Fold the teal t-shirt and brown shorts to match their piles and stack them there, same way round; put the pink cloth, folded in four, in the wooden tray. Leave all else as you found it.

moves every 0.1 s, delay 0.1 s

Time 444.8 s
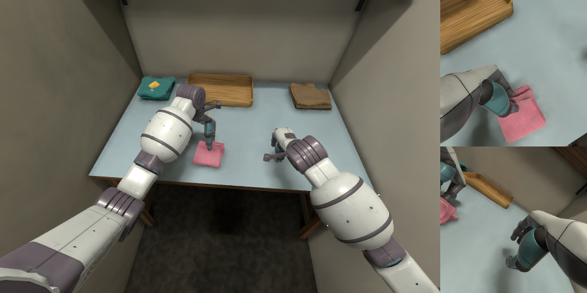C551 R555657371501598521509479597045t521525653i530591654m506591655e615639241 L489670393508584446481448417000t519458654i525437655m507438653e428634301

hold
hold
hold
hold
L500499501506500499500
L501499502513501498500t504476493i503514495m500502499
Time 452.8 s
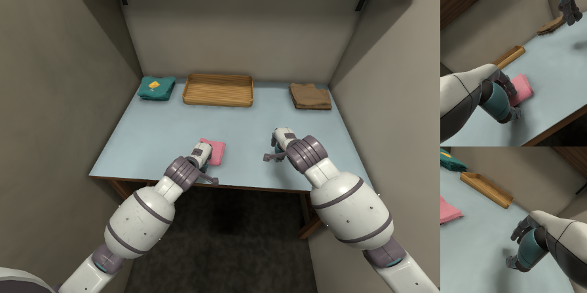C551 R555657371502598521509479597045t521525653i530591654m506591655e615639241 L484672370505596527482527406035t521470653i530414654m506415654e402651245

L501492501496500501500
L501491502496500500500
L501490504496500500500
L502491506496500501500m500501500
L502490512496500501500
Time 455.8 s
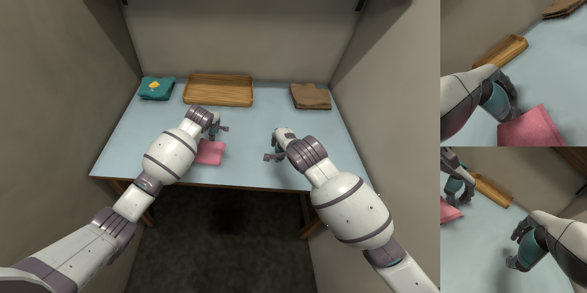C551 R555657371501598521509479597045t521525653i530591654m506591655e615639241 L492675413501600507481507402032t522468653i530416654m506416654e423641289

L499500496
L499500496
L499500496
L499500496
L499500496
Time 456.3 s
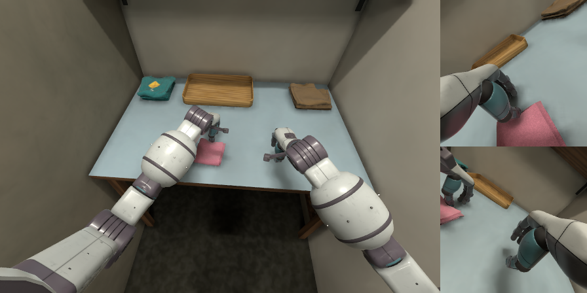C551 R555657371501598521509479597045t521525653i530591654m506591655e615639241 L492675411501600507481507402032t522468653i530416654m506416654e423642288

L499500497
L499500497
L499500496
L500500496
L500500496
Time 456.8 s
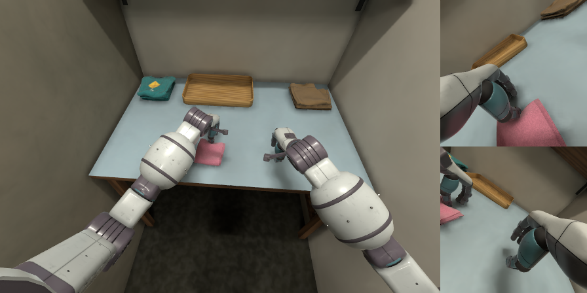C551 R555657371501598521509479597045t521525653i530591654m506591655e615639241 L492675409501600507481507402032t522468653i530416654m506416654e422643286

L499501496
L499501496
L499500496
L500500496
L500500498
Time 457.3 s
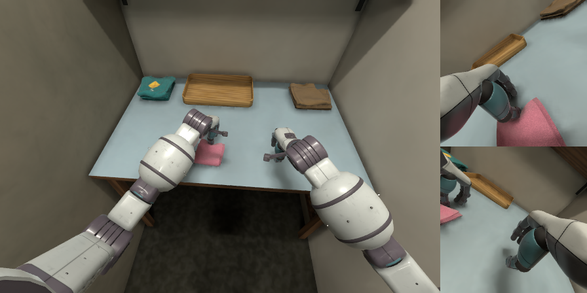C551 R555657371501598521509479597045t521525653i530591654m506591655e615639241 L491675407501600507481507402032t522468653i530416654m506416654e421643284

hold
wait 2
L500500502
L501500504
L502499506
L502499507
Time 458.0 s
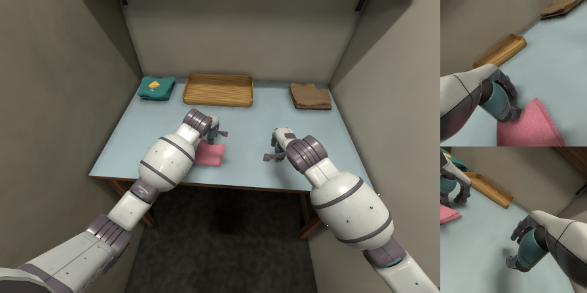C551 R555657371502598521509479597045t521525653i530591654m506591655e615639241 L491675408501600507481507402032t522468653i530416654m506416654e421643285

L501499507
L501498507
L501495506
L501493505t500501500i500499500m500499500
L500490504
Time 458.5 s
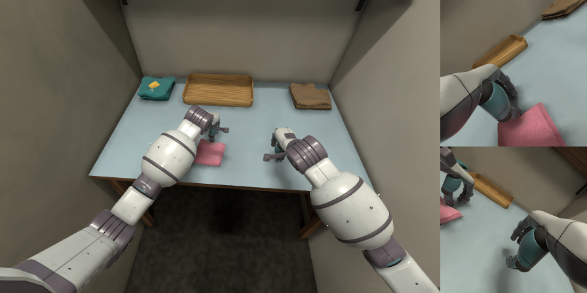C551 R555657371502598521509479597045t521525653i530591654m506591655e615639241 L492673411501600507481507402032t522468653i530416654m506416654e423642288

L500486504t500502500i500498500e497495507
L500484501i500499500m500499500
L499484497501500500500t500502500i500499500m500499500
L497485489502500500500i500499500m500499500
L496485481502500500500m500498500
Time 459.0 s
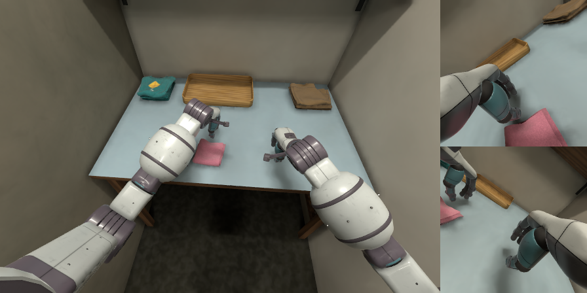C551 R555657371501598520509479597045t521525653i530591654m506591655e615639241 L492667412501600508481508402035t521470653i530414654m506414654e422640290

L496489476502500499500t500501500i500499500
L496494474502500499500i500499500
L495499473502500500500
L494500471502500500500t500501500i500499500
L494500469502500500500
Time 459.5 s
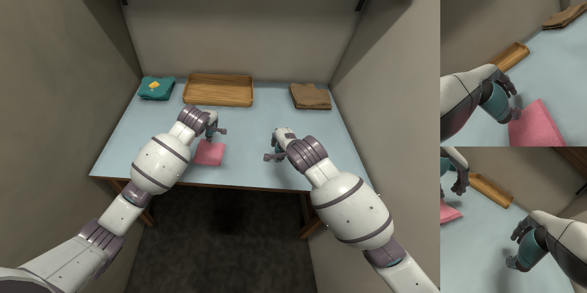C551 R555657371501598521509479597045t521525653i530591654m506591655e615639241 L489662398502599513481513403038t521471653i530413655m506412654e414645278

L494500469502500499500
L495501471502500499500
L495501473m500499500
L496501476501500500500e487502480
L496502479502500500500
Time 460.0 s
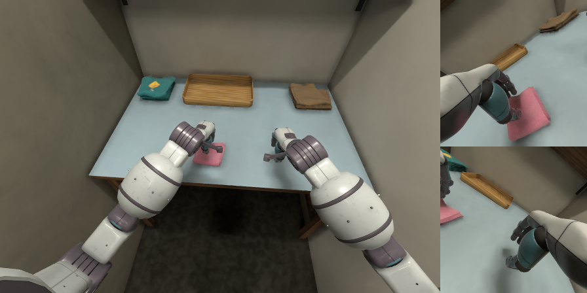C551 R555657371501598521509479597045t521525653i530591654m506591655e615639241 L486662383504599517482517403039t521472653i530412655m506412654e407648264

L497504482
L497506484501500500500
L498504487
L498505488501500500500
L499504491
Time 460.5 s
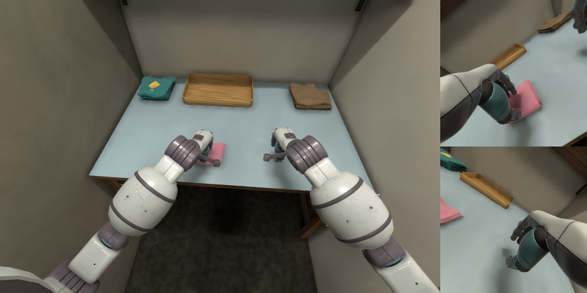C551 R555657371501598521509479597045t521525653i530591654m506591655e615639241 L485664375504598519482520404040t521472653i530412655m506411654e404649257

L499505492
hold
hold
hold
hold
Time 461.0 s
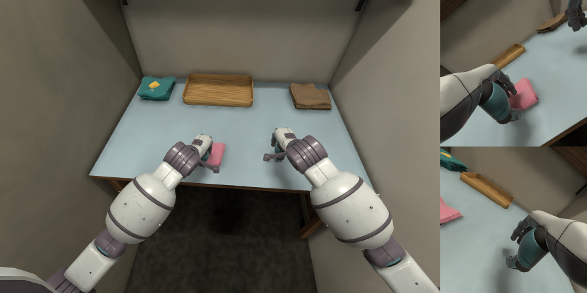C551 R555657371501598521509479597045t521525653i530591654m506591655e615639241 L484665372504598520482520404040t521472653i530412655m506411654e403650254

L500502500
L500504500
L500506500
L501507500499500500500t500501500i500499500
L501508500498500500500
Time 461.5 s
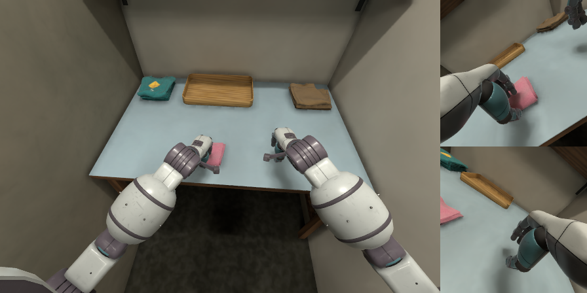C551 R555657371501598521509479597045t521525653i530591654m506591655e615639241 L484667372504598520482520404040t521472653i530412655m506411654e403650253

L501508500
L500509500499500500500
L500509499498500501500
L500508500
L501507500499500500500
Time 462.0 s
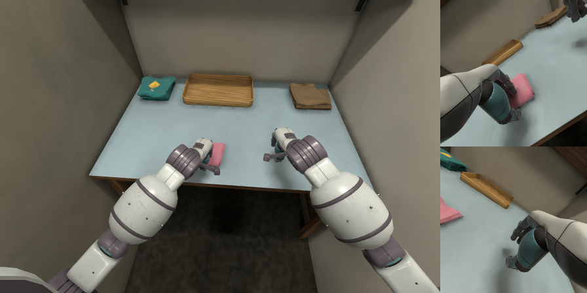C551 R555657371502598521509479597045t521525653i530591654m506591655e615639241 L485672372503599516481517403041t521472653i530411655m506411654e404650253

L501506500
L500505500499500500500
Lm500499500
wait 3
L500501501t500498500
L500501502501500500500t501494499i500503500m500501500
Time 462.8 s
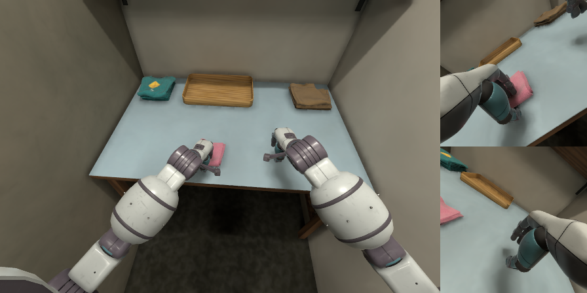C551 R555657371501598521509479597045t521525653i530591654m506591655e615639241 L485674372503599515481516403041t521472653i530411655m506411654e404650253

L501500502502500500500t500498500i500501500
L501500502502500500500t500497500i500504500m500504500
L500501502502500499500i500503500m500504500
L500501502502500499500t500496500i500504500
L500501502502500500500t500501500i500501500m500500501
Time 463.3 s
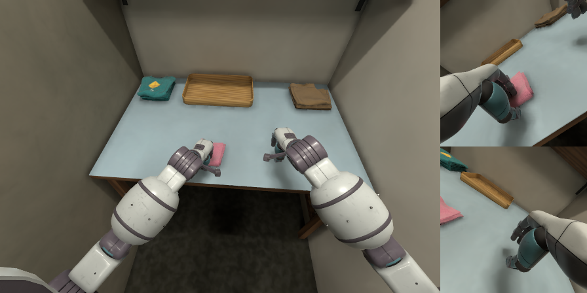C551 R555657371501598521509479597045t521525653i530591654m506591655e615639241 L485674373504598519482519404032t521468653i530416654m506415654e404651252

L501500502502500500500t500495499i500503499m500501500
L501500502503500499500t500499500i500501500
L500500502503500499500t500496500i500504500m500504500
L500501501503500500500i500502501
L500500502503500500500t500497500i500503500m500504500
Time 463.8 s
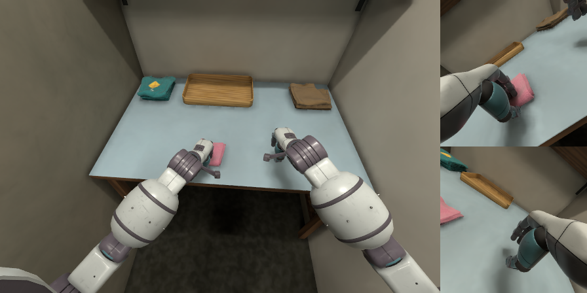C551 R555657371501598521509479597045t521525653i530591654m506591655e615639241 L485674374504597523482523405025t522465653i530420654m506418654e405651250

L500501501504500499500t500496500i500504500m500504500
L500501501504500499500i500505500m500504500
L500501501505500499500t500496500m500504500
L500500502505500499500t500496500i500505500m500505500
L500501501506500499500t500496500m500504500
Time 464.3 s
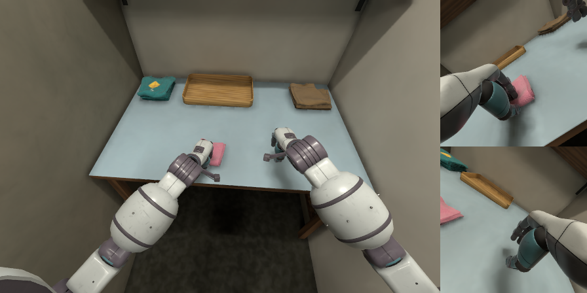C551 R555657371501598521509479597045t521525653i530591654m506591655e615639241 L486674375506595530482531407016t522460653i530425655m506424654e405652246

L500501502507500499500t500496500i500504500m500505500
L500502501508500498500t500495500m500504500
L501501501508500498500t500491498i500506498m500503499
L501501500505500499500t502482494i500512496m500506497e500502491
Lt503474490i499517493m500508496
